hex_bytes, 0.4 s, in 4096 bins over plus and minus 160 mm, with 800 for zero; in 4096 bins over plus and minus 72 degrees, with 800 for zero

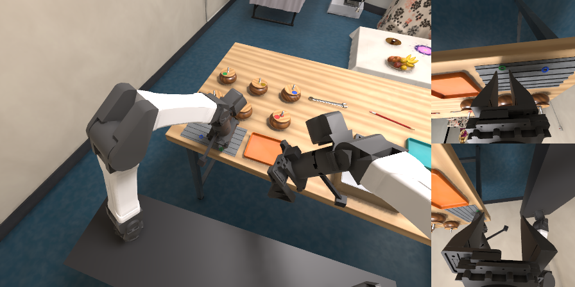R 168 514 212, -61 77 18, -49 -19 -85, 75. L 19 616 407, 15 93 34, -91 -1 42, 23. Camera 1495, 0 83 56, 100 0 0

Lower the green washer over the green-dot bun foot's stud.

8008008008008008000008068048157FE7FB803B0F
